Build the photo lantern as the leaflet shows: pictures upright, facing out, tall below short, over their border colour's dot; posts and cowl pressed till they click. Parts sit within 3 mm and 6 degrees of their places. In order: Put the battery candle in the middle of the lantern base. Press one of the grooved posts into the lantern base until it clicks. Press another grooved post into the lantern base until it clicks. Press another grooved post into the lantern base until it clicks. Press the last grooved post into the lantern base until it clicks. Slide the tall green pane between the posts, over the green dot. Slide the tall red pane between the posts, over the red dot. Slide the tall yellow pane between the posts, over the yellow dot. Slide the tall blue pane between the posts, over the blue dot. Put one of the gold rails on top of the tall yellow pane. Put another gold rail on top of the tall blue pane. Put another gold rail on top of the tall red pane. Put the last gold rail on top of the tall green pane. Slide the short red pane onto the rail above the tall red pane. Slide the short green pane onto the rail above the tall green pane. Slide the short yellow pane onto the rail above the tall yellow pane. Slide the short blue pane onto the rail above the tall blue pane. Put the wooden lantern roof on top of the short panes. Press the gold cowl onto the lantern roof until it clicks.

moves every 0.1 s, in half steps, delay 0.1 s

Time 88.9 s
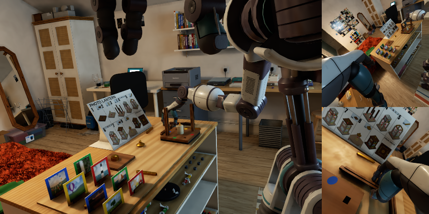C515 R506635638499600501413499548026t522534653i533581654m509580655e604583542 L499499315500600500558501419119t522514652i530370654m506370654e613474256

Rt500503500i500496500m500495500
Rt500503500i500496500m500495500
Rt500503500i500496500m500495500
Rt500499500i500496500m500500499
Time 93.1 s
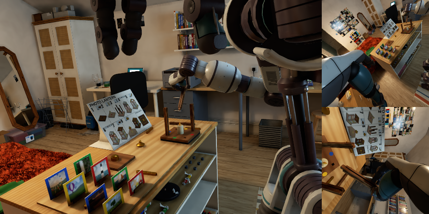C515 R528568606540554574412501547013t522540653i533573654m509572654e636571541 L499499315500600500559500419119t522514652i530370654m506370654e613474256

R492556412535502479500
R478574422533502478500
R471586428533500478500
R469586431533500478500
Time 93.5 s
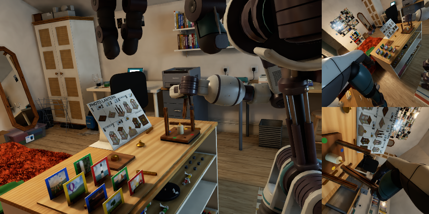C515 R528577588547528584412501548013t522540653i533573654m509572654e637573539 L499499315500600500559500419119t522514652i530370654m506370654e613474256

R473584434531500482500e460538481
R479572449524500485500
R486560466515500490500
R494542485507500495500
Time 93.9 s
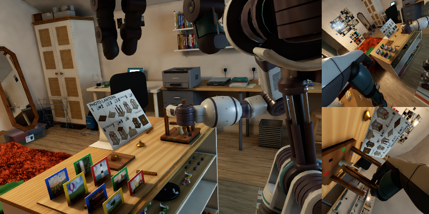C515 R523592576549503587413502549013t522540653i533573654m509572654e630580535 L499499315500600500559500419119t522514652i530370654m506370654e613474256

R499526496
R502512500
hold
hold
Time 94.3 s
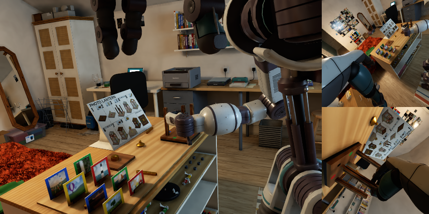C515 R522598574549499587413502549013t522540653i533573654m509572654e628582532 L499499315500600500558500419119t522514652i530370654m506370654e613474256

hold
R498502500
R498502500498498498500
R500502502496498497500
R500502502496498497500
